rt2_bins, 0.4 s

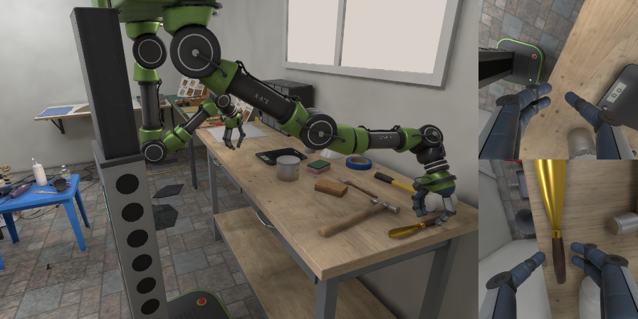R 667 -557 36, 1 0 -100, 17 98 0, 38, tips 0 -28 145, 12 27 147, -12 27 147. L 400 175 116, 0 0 -100, 98 17 0, 20, tips 0 19 145, 12 -18 146, -12 -18 146. Base. Camera -215 -947 547, 46 81 -36, 86 -50 -3

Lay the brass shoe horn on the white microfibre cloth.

0 128 128 116 128 128 128 177 128 128 128 128 128 128 128 128 128 127 128 128 128 128 128 215 128 128 128 128 128 128 128 128 128 128 128 128
